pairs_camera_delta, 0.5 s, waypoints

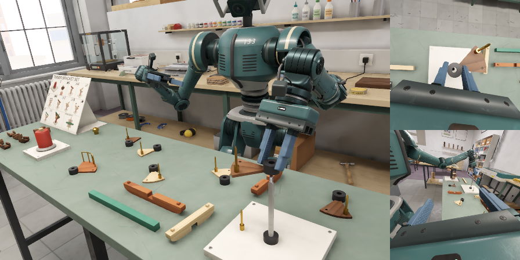R -102 -199 1186, 66 28 -70, -72 -6 -70, 110. L 156 64 592, -31 95 2, -64 -22 73, 32. Base. Camera 498, -8 -93 -35

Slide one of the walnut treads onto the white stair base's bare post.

R: position x=+0 y=+0 z=+0 | L: position x=+8 y=+95 z=+34 rotation rx=-0.3 ry=-0.1 rz=-0.2 grip=-10 | base forward=+0 left=+0 turn_left=+0.0
